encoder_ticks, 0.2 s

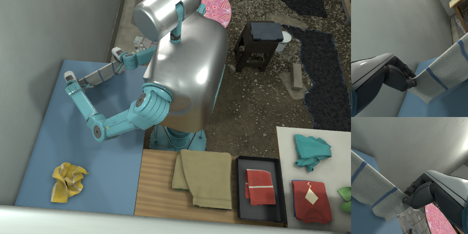R joints 19 15 -51 106 -39 -97 79, 454 -162 130, 30 -22 -93, 75 -55 37, 1, tips 15 35 124, 22 51 126, 4 50 125. L joints 44 18 -49 69 43 -29 -4, 617 61 130, 30 -22 -93, -75 55 -37, 1, tips 14 -34 125, 22 -51 126, 2 -50 126. Torso joints 380. Base. Camera -127 541 1213, 11 -39 -92, -95 -32 2
2262,2214,1466,3252,1610,944,2949,1,15,35,124,22,51,126,4,50,125,2548,2251,1492,2831,2537,1716,2000,1,14,-34,125,22,-51,126,2,-50,126,380,0,0,2048

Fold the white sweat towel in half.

2237,2202,1433,3224,1556,953,2991,0,18,64,112,19,28,115,5,41,120,2509,2280,1485,2849,2555,1780,1976,0,19,-67,110,18,-29,115,5,-38,119,380,0,0,2048
